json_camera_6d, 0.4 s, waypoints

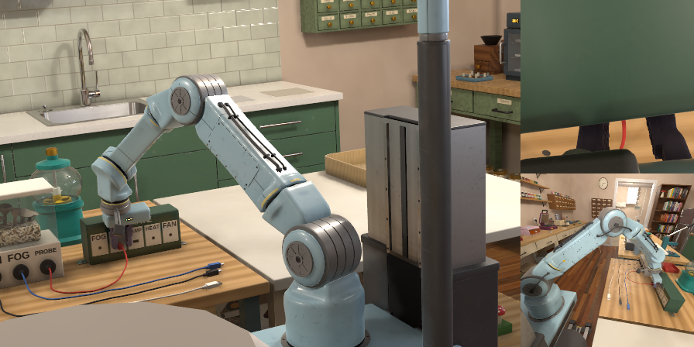R -337 163 2042, -4 90 43, 90 -15 40, 23. Camera 653, -6 -97 -23
{"arm": {"position": [-0.337, 0.163, 2.042], "rotation": [-0.427, -0.404, 0.809, 0.904, -0.154, 0.400], "gripper": 0.023}}

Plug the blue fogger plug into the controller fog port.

{"arm": {"position": [-0.330, 0.141, 2.023], "rotation": [-0.380, -0.412, 0.828, 0.925, -0.144, 0.352], "gripper": 0.023}}
